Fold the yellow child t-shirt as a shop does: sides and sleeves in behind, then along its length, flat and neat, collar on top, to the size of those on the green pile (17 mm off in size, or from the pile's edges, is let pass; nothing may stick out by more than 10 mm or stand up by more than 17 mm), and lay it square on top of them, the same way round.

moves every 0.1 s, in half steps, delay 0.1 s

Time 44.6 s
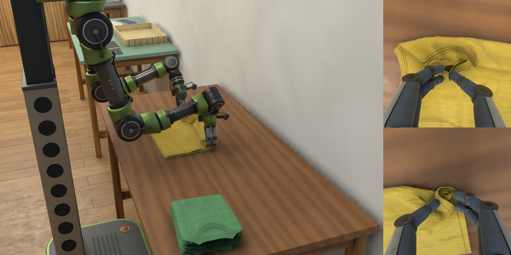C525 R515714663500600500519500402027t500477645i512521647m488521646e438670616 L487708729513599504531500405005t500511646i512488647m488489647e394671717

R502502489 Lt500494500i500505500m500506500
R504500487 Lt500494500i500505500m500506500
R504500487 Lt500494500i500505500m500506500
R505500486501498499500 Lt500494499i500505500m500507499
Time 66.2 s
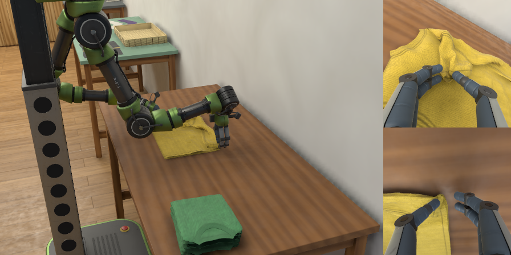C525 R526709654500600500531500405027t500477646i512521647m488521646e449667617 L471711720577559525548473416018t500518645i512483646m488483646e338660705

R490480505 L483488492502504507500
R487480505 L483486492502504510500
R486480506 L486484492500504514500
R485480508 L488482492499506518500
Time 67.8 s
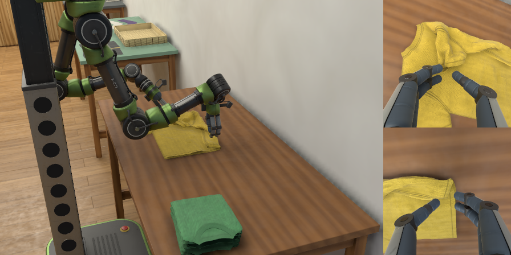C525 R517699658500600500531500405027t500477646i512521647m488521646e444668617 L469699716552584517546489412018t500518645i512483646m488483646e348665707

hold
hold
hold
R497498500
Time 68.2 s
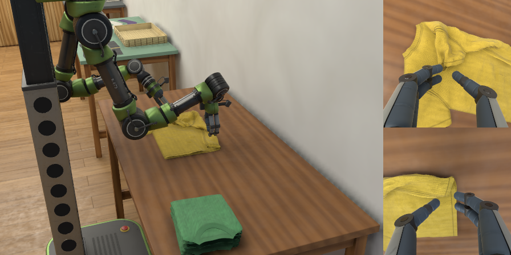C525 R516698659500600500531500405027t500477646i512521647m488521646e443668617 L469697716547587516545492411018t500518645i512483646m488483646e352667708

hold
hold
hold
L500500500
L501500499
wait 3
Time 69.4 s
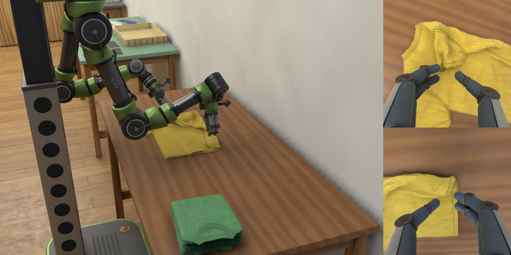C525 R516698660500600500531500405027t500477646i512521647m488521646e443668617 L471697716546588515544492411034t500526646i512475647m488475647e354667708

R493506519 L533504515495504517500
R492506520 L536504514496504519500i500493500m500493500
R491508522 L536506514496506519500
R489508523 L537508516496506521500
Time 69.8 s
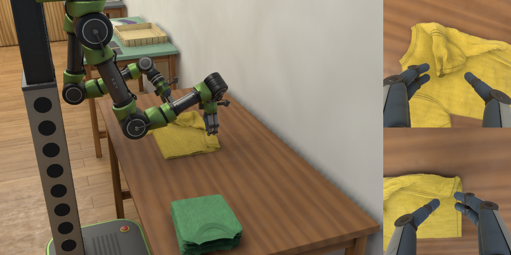C525 R515699663500600500531500405027t500477646i512521647m488521646e443668618 L477698718537592512543494410067t500543646i512458647m488459647e365670710

R489510523 L540510516495506523500
R491510522 L540510516494506524500
R491512522 L540512516494506524500
R492512520 L540512516495506526500
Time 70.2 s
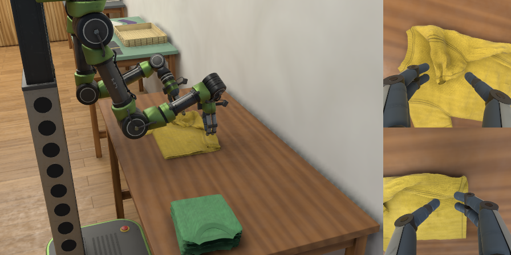C525 R514701667500600500531500405027t500477646i512521647m488521646e442668619 L483700721526596508540497409068t500543646i512458647m488458647e379672713

R492514520 L539514517495506523500
R492514517 L539514517495508523500
R493516516 L539518517495508520500
R493516513 L537520516495508517500
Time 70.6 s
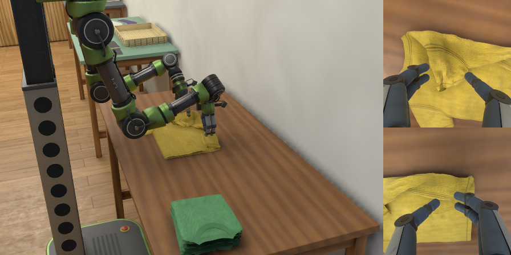C525 R513704670500600500531500405027t500477646i512521647m488521646e442669619 L489703724513599504537499407068t500543646i512458647m488458647e393672716

R496516510 L534522516496508516500
R496518510 L529522513496508516500
R496518507 L520522511496506513500
R495520509 L513522507496506510500
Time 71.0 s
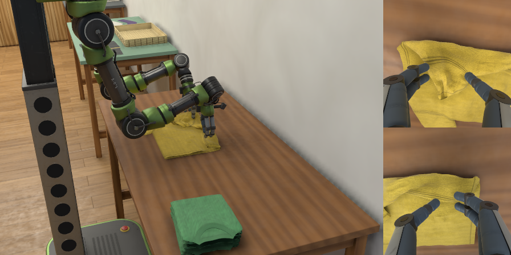C525 R512707672500600500531500405027t500477646i512521647m488521646e441669619 L495707726503600501533500406068t500543646i512458647m488458647e404670720

R496518507 L507522504
R495518506 L504520504
R496518504 L503520503
R496518504 L502518504
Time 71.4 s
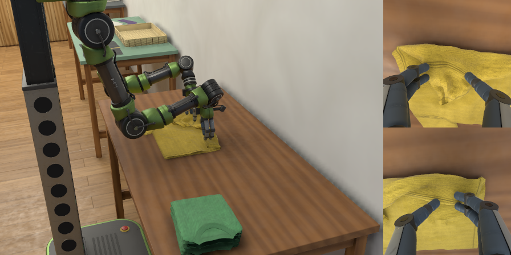C525 R512710673500600500531500405027t500477646i512521647m488521646e440669620 L496711727500600500531500405068t500543646i512458647m488458647e409668721

R497518503 L500518503
R499516501 L499516501
R497514500 L500514500
R497512500 L499514499
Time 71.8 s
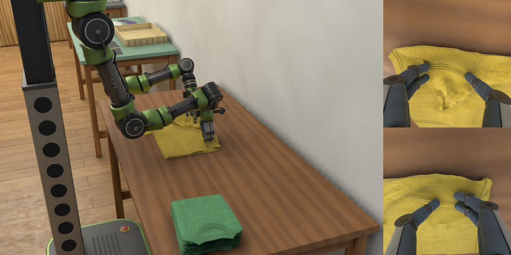C525 R512713674500600500531500405027t500477646i512521647m488521646e440669620 L497713728500600500531500405068t500543646i512458647m488458647e409668721

hold
R499504499
hold
hold
hold
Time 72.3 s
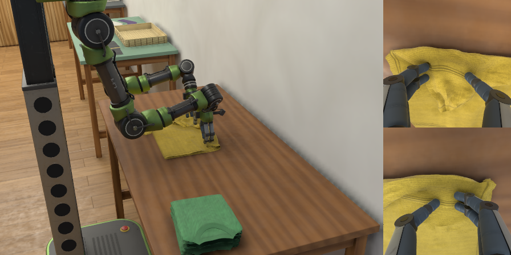C525 R512714674500600500531500405027t500477646i512521647m488521646e440669619 L497715728500600500531500405068t500543646i512458647m488458647e408668721

R500500497
R500500494
R500500492
R498500490 L499502499500500500500
R498500487
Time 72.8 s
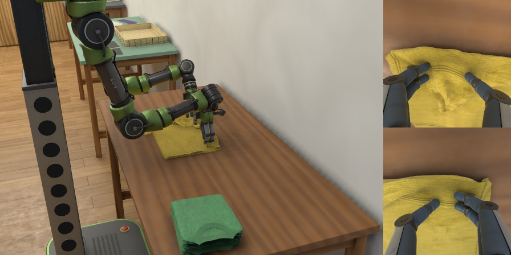C525 R512714673500600500531500405027t500477646i512521647m488521646e440669619 L497715728500600500531500405068t500543646i512458647m488458647e409668721

R498500487i500501500
R500500486
R500500486m500501501
R499500483
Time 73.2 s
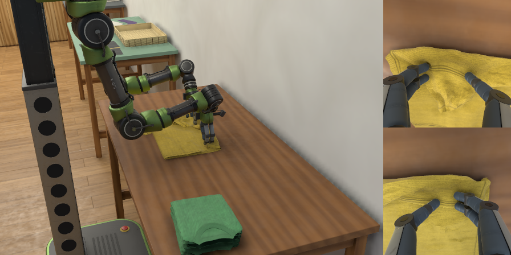C525 R512714671500600500531500405027t500477646i512521646m488521646e439669619 L497715728500600500531500405068t500543645i512458647m488458647e409668721

R499500483 L497500500m500501500
R499500483 Li500501500
R500500486
R500500486
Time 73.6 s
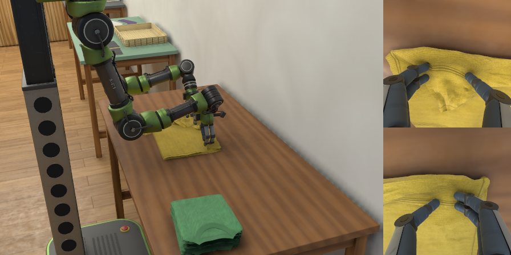C525 R512714669500600500531500405027t500477646i512521646m488521647e439669618 L497715728500600500531500405068t500543646i512458647m488458647e409668721

R500500486i500502501
R500500489
R498500490
R498500493m500502500
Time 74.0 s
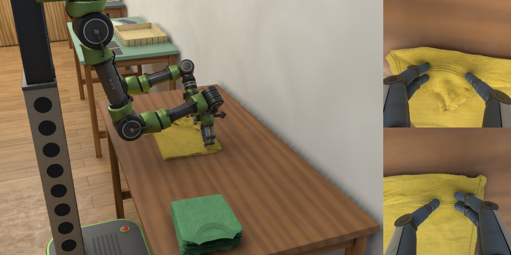C525 R512714667500600500531500405027t500477646i512521647m488521647e438670617 L497715728500600500531500405068t500543646i512458647m488458647e408668721

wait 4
Rt500500499
Lt500499500
hold
Ri500502500
hold
Rt500501501 Li500500501
Rt500502500i500497500m500498500 Li500500501
Rt500507498i500493498m500494498 Li500499500
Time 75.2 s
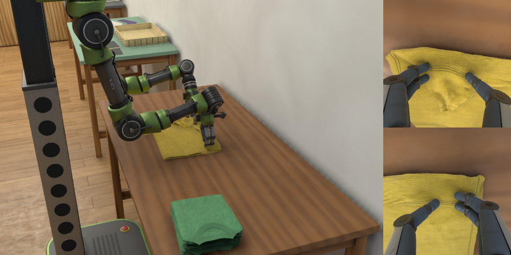C525 R512714666500600500531500405027t500477645i512522646m488522646e438670617 L497715728500600500531500405068t500543646i512458647m488458647e408668721

Rt500511496i500489497m500490497
Rt500507498i500493498m500493498
Rt500502500i500497500m500498500 Lt500499500
Ri500501501
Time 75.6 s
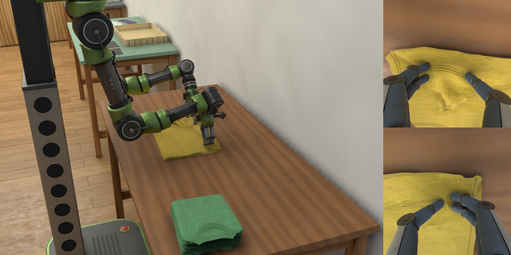C525 R512715666500600500531500405012t500485643i512514645m488514645e438670617 L497715728500600500531500405068t500543645i512458647m488458647e409668721

Rt500497501m500502501 Li500501500
Rt500498501i500501501m500501501 Li500501500
Rt500497501i500501501m500501501
Rt500498501m500501501 Lt500498500
R499496499t500498501i500502501m500502501 L499498499t500491500i500509500m500509500
R499492499t500496501i500505501m500505501 L499492499500498500500t500488500i500512500m500512500
R499486499501500499500t500494501i500508501m500508501 L499486499501498499500t500488500i500512500m500512500
R499482499501502499500t500494501i500508501m500508501 L497482500500498497500t500488500i500512500m500512500
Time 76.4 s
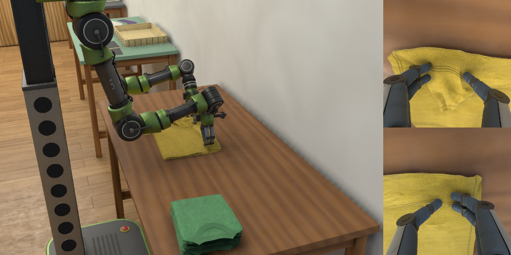C525 R512714666500600500531500405019t500480645i512517646m488517646e438670617 L497714728500600500531500405052t500535646i512466647m488466647e408668721

R496480499i500506500 L496480499500498497500t500492498i500506499m500506499
R496480499500502497500 L494478497500498497500t500479493i500517496m500517496
R494480497501502496500m500501500 L494476497t500468485i500526491m500526491
R494480497501504496500 L493476499501496496500t500470486i500525491m500525491
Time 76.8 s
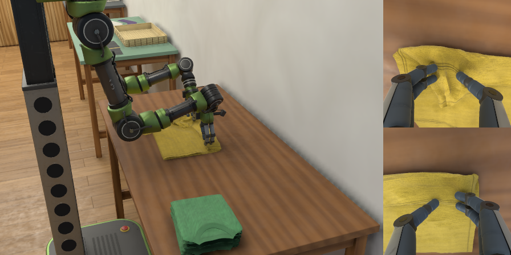C525 R512711666501600501530500405031t500476646i512523647m488524647e437670617 L496712728501600500532500405031t500523644i512475646m488475646e408669721

R493482496 L493478499t500513505i500492503m500492503
R494484497500506497500 L491482497503494497500t500524511
L494488497501496499500m500483506
hold
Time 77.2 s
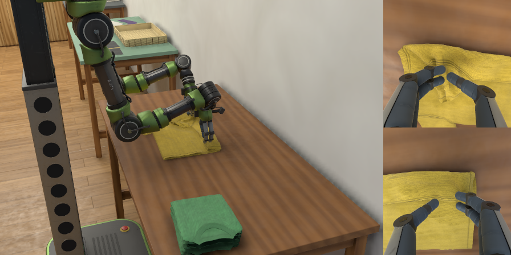C525 R511708665503600501528500404031t500476646i512524647m488524647e436670616 L496708727503600501534500406014t500515642i512484644m488484644e406669720

hold
L497498500
R494496497500504500500 L491496497500496500500
R489494495500508497500 L483492495501494499500
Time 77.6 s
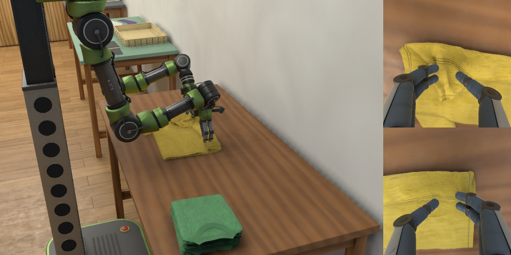C525 R511708665503600501526500403031t500476646i512524647m488524647e435670616 L495707727503600501535500406032t500525645i512476646m488476646e405669720

R483490489500512497500 L474488492501490499500
R478490488500514497500 L470486491503488497500
R478488488500516497500 L466486490503486497500
R477490487500516497500 L466486490503486497500
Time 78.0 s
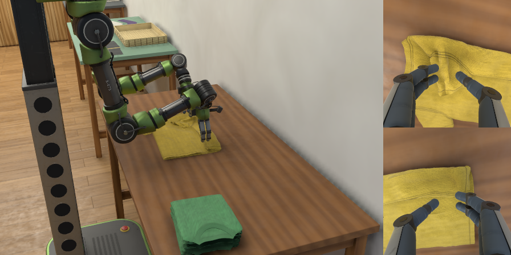C525 R509707664505600501520500402031t500476646i512524647m488524647e432671615 L492706726504600503540501409032t500525645i512476646m488476646e402670719

R477490487500518497500 L461488488501484499500
R474488487501518496500 L460486490501484496500
R473488485500520494500 L457486487501482496500
R470488483500522494500 L454486487501480496500
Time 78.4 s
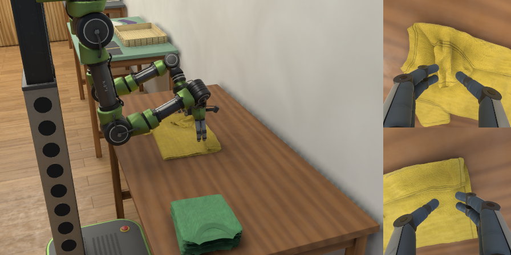C525 R505705662506600500510499401031t500476646i512524647m488524647e427672613 L486704725506600504548501412032t500525645i512476646m488476646e395671717

R470490483500524494500 L453486486503480497500
R468490481501524496500 L450486486503480497500
R468490481500524494500 L449488485503478497500
R467492483500524494500 L446490485503478497500
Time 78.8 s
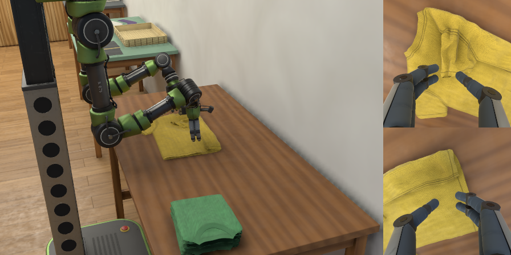C525 R500703659509600499497500400031t500476646i512524647m488524647e419672610 L478702722507600506558501418032t500525645i512476646m488476646e386672714

R465494481498526496500 L447492483503476494500
R464494480500526494500 L444492483503476494500
R464494480500528494500 L444494483503476494500
R464496480501528496500 L444496483503476497500
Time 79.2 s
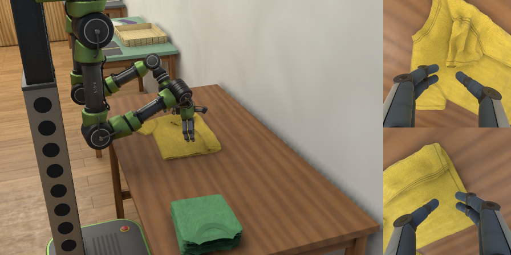C525 R495702656512599497483499402031t500476646i512524647m488524647e412672606 L470700720509599509568500427032t500525645i512476646m488476646e374672712

R464498480501528499500 L444498483500476500500
R465500478501528501500 L444500483499476501500
R467500480502526504500 L444502483496474502500
R467502480503526506500 L444504483494474503500
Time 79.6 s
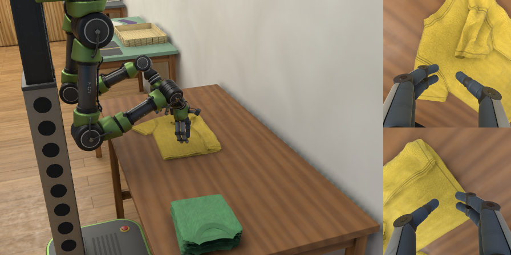C525 R489702652512599496466500406031t500476646i512524647m488524647e402670601 L460700717508599510579500438032t500525645i512476646m488476646e360669710

R467502480503526506500 L444504483494474503500
R468504481504528504500 L444506483494476503500
R468504481503526506500 L447506483494476503500
R470506483503526506500 L449508485494476503500
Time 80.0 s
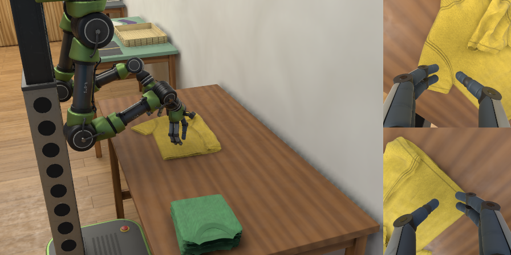C525 R484703650509600497453501412031t500476646i512524647m488524647e398669599 L452701715505600508586499449032t500525645i512476646m488476646e352667710

R470506483503524506500 L451510484494476503500
R473506482504524504500 L453510486494478503500
R473506482503522506500 L453510486494480503500
R474508484503522506500 L456510486494480503500
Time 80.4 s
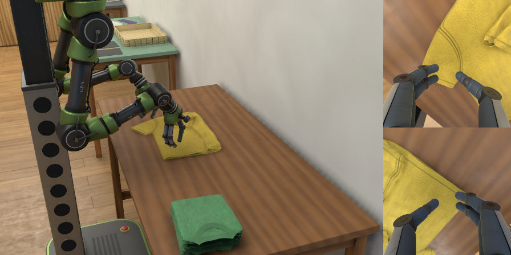C525 R480704647505600498442501419031t500476646i512524647m488524647e392668596 L444703712503600505592499461032t500525645i512476646m488476646e343663711

R475508485502520504500 L457512487496480502500
R477508487503520503500 L463512487496482502500
R478508488503518503500 L466512490496484502500
R481508488503516503500 L469512490496486502500
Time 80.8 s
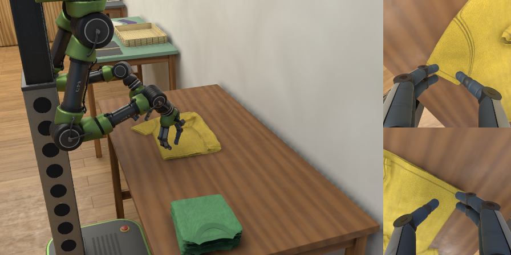C525 R475705644502600499432501427031t500476646i512524647m488524647e387665593 L437705710501600502596500472032t500525645i512476646m488476646e334658714

R483508489502514504500 L470510491496486502500
R486508489502512504500 L473510491497488500500
L481506493499492501500
hold
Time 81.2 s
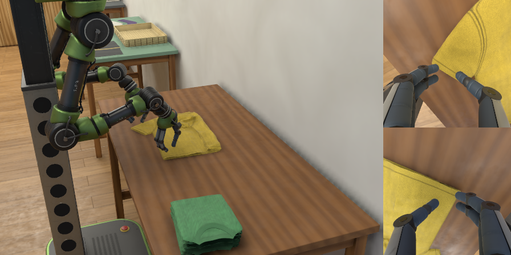C525 R473706643500600500427500432031t500476646i512524647m488524647e385664592 L433706708500600500598500478032t500525645i512476646m488476646e330656716

R499500499500502500500
hold
L500500500
hold
R500502500 L499502501
R500506503 L500506503
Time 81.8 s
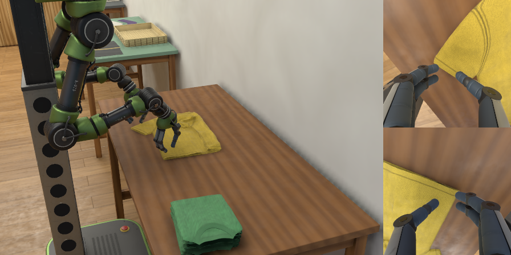C525 R472707642500600500426500433031t500476646i512524647m488524647e384664591 L432706708500600500598500479032t500525645i512476646m488476646e329655717

R500510503 L500512506
R500514503 L500516506
R500516503 L500518506
R500518503 L500518506
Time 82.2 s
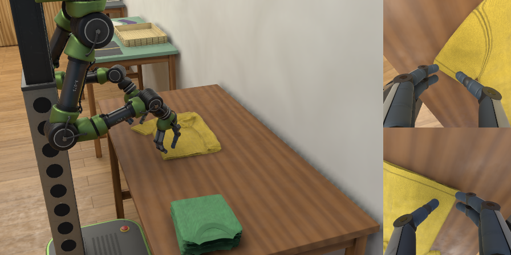C525 R472709643500600500426500433031t500476646i512524647m488524647e384664591 L432709709500600500598500479032t500525645i512476646m488476646e329655716

R502520504 L500518506
R500520503 L500518506
R501520501 L502518504
R500516500 L500518503
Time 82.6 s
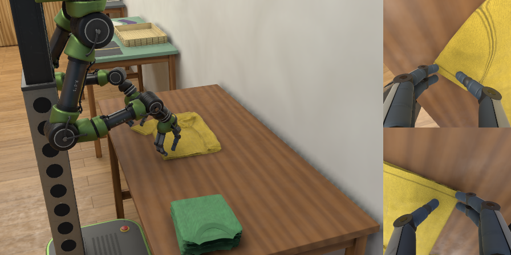C525 R472711643500600500426500433031t500476646i512524647m488524647e384664591 L432711710500600500598500479032t500525645i512476646m488476646e329655715

R500516500 L501516501
R500514500 L500514500
R500512500 L500512500
R500510500 L500510500
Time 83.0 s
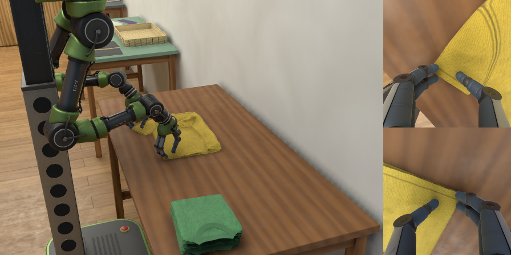C525 R473714643500600500426500433031t500476646i512524647m488524647e384664591 L432714710500600500598500479032t500525645i512476646m488476646e329655714

R500508500 L500510500
R500508500
L500504500
Rt500499500
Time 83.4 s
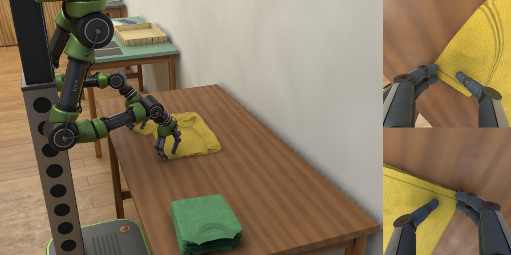C525 R473715643500600500426500433031t500476646i512524646m488524647e384664590 L432715710500600500598500479032t500525645i512476646m488476646e329655714

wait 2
R503504503t500505500i500496500m500494500 L504502498t500495500i500504500m500504500
R506504505 L507502498
R507504507 L510502498i500504500m500504500
R507504507t500505500i500496501m500494500 L510502498t500496500i500504500m500504500
